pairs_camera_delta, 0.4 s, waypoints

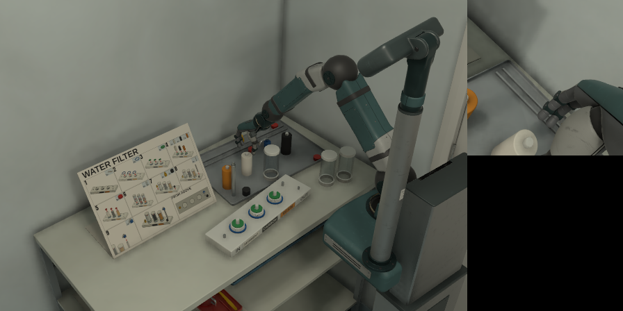R 49 -30 2104, 1 80 60, -65 -45 61, 53, tips 15 13 125, 24 81 126, 6 81 125. Base. Camera 1378, -1 -79 -61

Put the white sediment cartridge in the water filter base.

position x=+0 y=+13 z=+10 grip=+1 thumb thumb_x=+0 thumb_y=-1 thumb_z=+0 index index_x=+0 index_y=+0 index_z=+0 middle middle_x=+0 middle_y=+0 middle_z=+0
